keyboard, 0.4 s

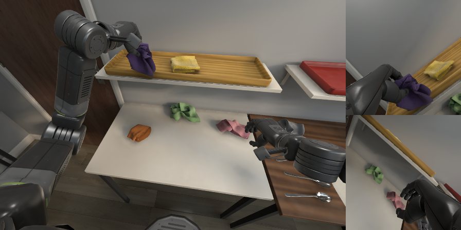R 288 427 303, -1 94 34, -3 -34 94, 30, tips 15 24 124, 21 69 125, 4 69 125, -13 70 121, -27 71 110. L -123 196 509, 15 82 55, -22 57 -79, 7, tips 14 -36 124, 20 -58 126, 4 -58 126, -13 -52 123, -27 -52 110. Base. Head 8 46. Camera 708, 0 72 69, 100 0 0

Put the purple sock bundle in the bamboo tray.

L> d10 r9 w70 q1 x7 little 0 1 0
